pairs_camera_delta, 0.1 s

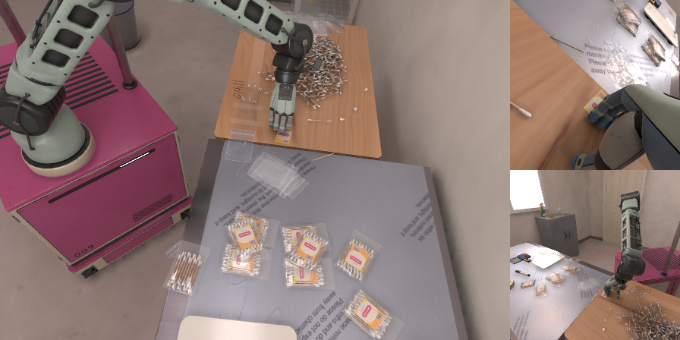R 85 -143 952, -3 42 91, -10 90 -42, 43, tips 13 11 104, 19 65 105, 4 67 105, -10 69 102, -23 70 92. Camera 703, 5 -58 -81

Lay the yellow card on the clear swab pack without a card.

position x=-7 y=+13 z=-7 rotation rx=+0.7 ry=-1.9 rz=-2.9 grip=+6 thumb thumb_x=+0 thumb_y=+0 thumb_z=+0 index index_x=+0 index_y=+8 index_z=+0 middle middle_x=+0 middle_y=+4 middle_z=+1 ring ring_x=+0 ring_y=+0 ring_z=+0
